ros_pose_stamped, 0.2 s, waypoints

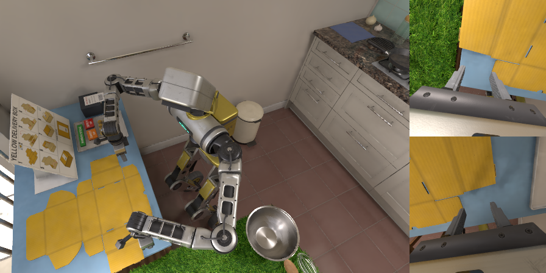R 356 -209 49, 0 0 -100, -22 -98 0, 56. L 453 220 49, 0 0 -100, -22 -98 0, 56. Base. Camera 438 531 1057, -38 -46 -80, -80 61 3
right_pose: {position: {x: 0.3558, y: -0.2095, z: 0.0493}, orientation: {x: -0.994, y: 0.111, z: 0.000, w: 0.000}}
right_gripper: {position: 0.0556}
left_pose: {position: {x: 0.4534, y: 0.2202, z: 0.0495}, orientation: {x: 0.994, y: -0.110, z: 0.002, w: 0.001}}
left_gripper: {position: 0.0561}
base: {forward: 0.0000, left: 0.0000, turn_left: 0.000}

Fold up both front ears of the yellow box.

right_pose: {position: {x: 0.3558, y: -0.2095, z: 0.0243}, orientation: {x: -0.994, y: 0.111, z: 0.000, w: 0.000}}
left_pose: {position: {x: 0.4534, y: 0.2202, z: 0.0245}, orientation: {x: 0.994, y: -0.112, z: 0.003, w: 0.002}}
base: {forward: 0.0001, left: 0.0000, turn_left: 0.000}
